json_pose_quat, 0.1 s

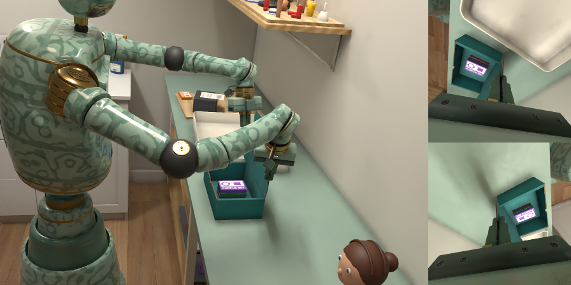R 606 -252 180, 8 31 -95, -96 27 0, 2. L 609 37 183, 8 -30 -95, 97 25 0, 2. Base. Camera 204 -1236 784, 20 87 -44, 98 -18 10
{"right": {"position": [0.606, -0.252, 0.180], "rotation": [0.127, -0.595, 0.788, 0.098], "gripper": 0.002}, "left": {"position": [0.609, 0.037, 0.183], "rotation": [0.125, 0.603, 0.782, -0.097], "gripper": 0.002}, "base": [0.000, 0.000, 0.000]}

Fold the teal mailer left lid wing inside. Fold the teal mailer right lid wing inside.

{"right": {"position": [0.600, -0.249, 0.181], "rotation": [0.129, -0.527, 0.835, 0.088], "gripper": 0.000}, "left": {"position": [0.602, 0.035, 0.183], "rotation": [0.132, 0.536, 0.829, -0.086], "gripper": 0.000}}
